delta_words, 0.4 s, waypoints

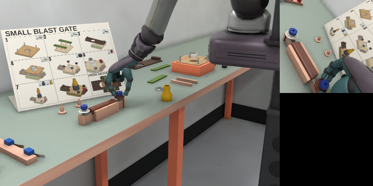R -72 384 1142, 0 100 0, -98 0 18, 27, tips 15 26 124, 24 68 126, 6 68 125, -10 40 66, -21 39 59. Base. Camera 448, 0 32 95, 100 0 0

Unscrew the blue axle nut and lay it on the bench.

R left 1 near 1 ccw 8 close 26t500508500i500491500m500491500r500500499l500500500 B500500500
